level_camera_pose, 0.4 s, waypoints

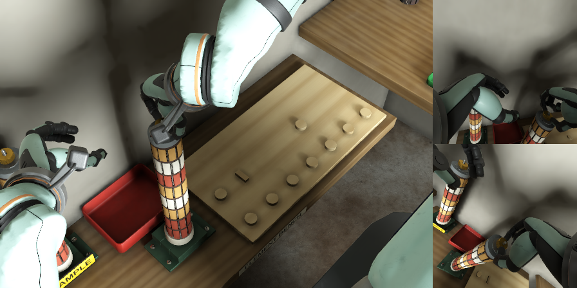R -82 623 520, 0 100 0, -62 0 79, 8, tips 14 24 90, 15 53 91, 6 37 53. L -175 568 446, 51 57 64, 78 1 -63, 40, tips 13 -13 104, 18 -65 105, 4 -66 105. Base. Camera 949, -1 79 62, 100 2 0
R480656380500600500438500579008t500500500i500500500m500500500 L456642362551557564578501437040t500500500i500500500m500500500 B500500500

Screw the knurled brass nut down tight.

R479656380500600500402500521013t499496500i500503500 Lt500501499
